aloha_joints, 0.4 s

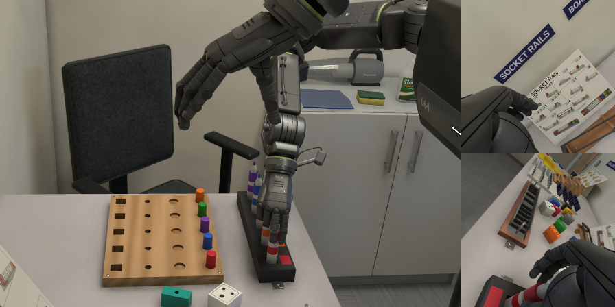R joints 76 49 -118 121 50 -27 16, 359 -80 99, -1 0 -100, 28 96 -1, 27, tips 12 20 104, 20 60 106, 5 58 105, -9 34 51, -18 33 46. L joints -23 132 35 106 103 -55 44, 529 265 486, 0 0 -100, -100 0 0, 81, tips 13 10 103, 18 -89 104, 3 -90 105, -11 -90 102, -24 -88 86. Torso joints 827. Base. Camera 621 836 720, -15 -89 -43, -99 13 7
[-0.404, 2.304, 0.605, 1.853, 1.792, -0.956, 0.776, 1.00, 0.013, 0.010, 0.103, 0.018, -0.089, 0.104, 0.003, -0.090, 0.105, -0.011, -0.090, 0.102, -0.024, -0.088, 0.086, 1.325, 0.847, -2.056, 2.107, 0.866, -0.480, 0.271, 0.33, 0.012, 0.020, 0.104, 0.020, 0.060, 0.106, 0.005, 0.058, 0.105, -0.009, 0.034, 0.051, -0.018, 0.033, 0.046, 0.827, 0.000, 0.000, 0.000]

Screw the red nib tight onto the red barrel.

[-0.402, 2.304, 0.604, 1.856, 1.791, -0.957, 0.778, 1.00, 0.013, 0.010, 0.103, 0.018, -0.089, 0.104, 0.003, -0.090, 0.105, -0.011, -0.090, 0.102, -0.024, -0.088, 0.086, 1.437, 0.721, -2.110, 1.886, 1.923, -0.587, -1.124, 0.34, 0.013, 0.019, 0.104, 0.020, 0.060, 0.106, 0.005, 0.059, 0.105, -0.008, 0.033, 0.055, -0.018, 0.033, 0.049, 0.828, 0.000, 0.000, 0.000]
